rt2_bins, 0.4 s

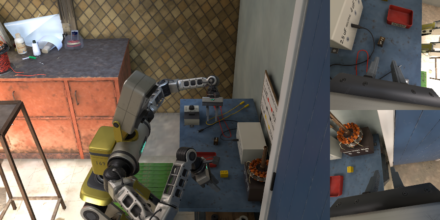R 460 -167 970, 55 15 -82, 25 -97 0, 31. L 383 407 873, 7 -54 -84, -99 -12 0, 34. Base. Camera 521 -1236 2090, -19 80 -57, 98 21 -4

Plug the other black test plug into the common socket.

0 128 128 128 128 128 128 183 111 143 123 128 129 68 176 128 128 128
